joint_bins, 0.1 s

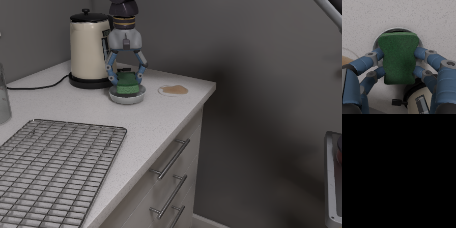R joints -1 44 74 0 62 -37, 956 8 70, 1 0 -100, 80 61 0, 47, tips 18 -31 147, 18 32 147, -18 32 147, -18 -32 147. Torso joints 410. Camera 505 680 395, 36 -80 -49, -91 -42 3

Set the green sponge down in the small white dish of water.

128 128 128 128 128 128 64 128 128 128 128 128 128 128 128 128 128 128 128 128
